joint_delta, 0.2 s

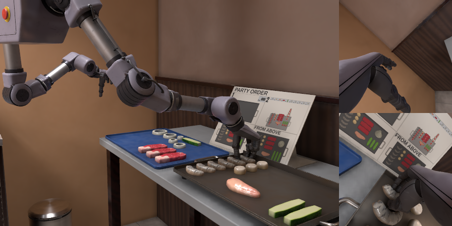R joints 10 32 66 28 -43 6, 501 -568 892, 0 0 -100, 95 -30 0, 31, tips 15 24 125, 23 70 126, 5 70 126, -11 40 66, -27 38 59. L joints -3 2 125 157 62 -166, 514 236 1088, 39 28 -88, -86 -23 -45, 96, tips 15 12 123, 26 -105 124, 5 -106 125, -16 -106 122, -40 -102 103. Torso joints 622. Base. Camera -552 -1137 1261, 74 65 -17, 66 -75 0

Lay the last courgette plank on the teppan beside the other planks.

R486516544501472523501t500500500i500500500m500500500r500500500l500500500 L500499500500500500500 B500500500
